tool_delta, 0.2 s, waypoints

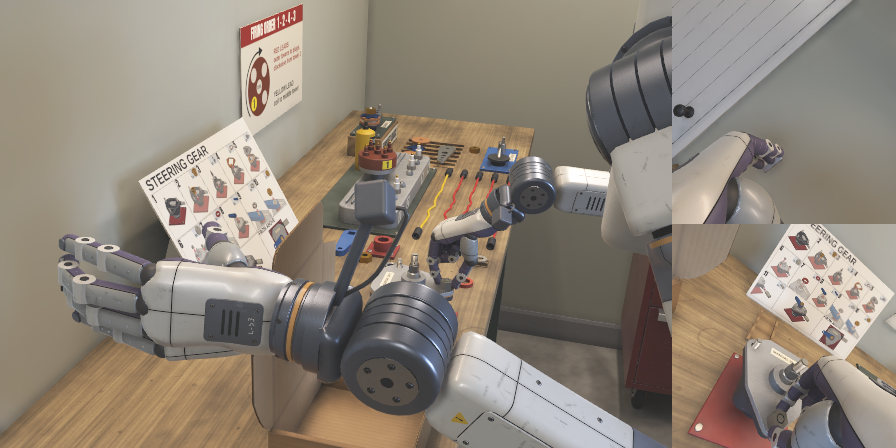R 204 617 1211, -7 100 2, -90 -7 42, 5, tips 14 33 124, 15 61 125, 7 45 63, -10 42 57, -22 41 51. L -144 266 575, -58 -3 82, 81 9 58, 96, tips 15 12 123, 21 -106 124, 4 -106 125, -13 -107 122, -28 -104 102. Base. Camera 725, 1 39 92, 100 -2 0

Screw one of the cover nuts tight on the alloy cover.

R499501499499499544495t505522492i504478491m500500499r500500500l501499501 L499499501500500500500 B500500500
